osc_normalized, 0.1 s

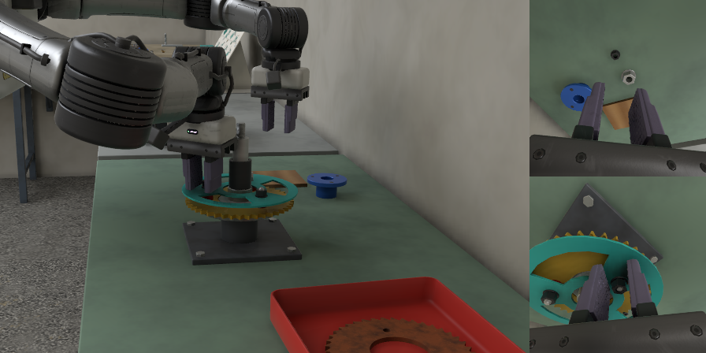R 400 -158 110, 3 6 -100, -88 48 0, 23. L 534 45 162, 0 0 -100, -93 38 0, 30. Base. Camera 419 -1238 418, 7 96 -27, 100 -6 3

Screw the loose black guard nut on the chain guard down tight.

[0.001, 0.002, -0.002, -0.001, 0.003, 0.005, 0.85, 0.000, 0.000, 0.000, 0.000, 0.000, 0.000, 0.37, 0.000, 0.000, 0.000]
